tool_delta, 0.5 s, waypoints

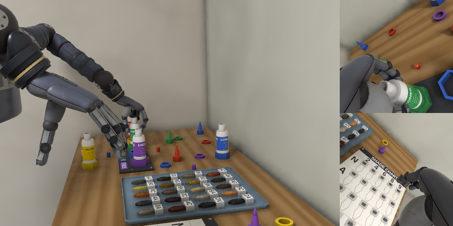R -147 158 541, 0 100 0, 97 0 26, 96, tips 15 -12 123, 21 106 124, 4 106 125, -13 107 122, -28 104 102. L -148 301 1348, 0 100 0, -94 0 -34, 34, tips 15 -19 124, 24 -69 125, 6 -68 126, -10 -43 56, -22 -42 51. Base. Camera 395, -1 18 98, 100 5 0

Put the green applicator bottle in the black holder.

R500500500500500501500 L501500507500500500485t500493499i499503500m500503499r500500500l501501501
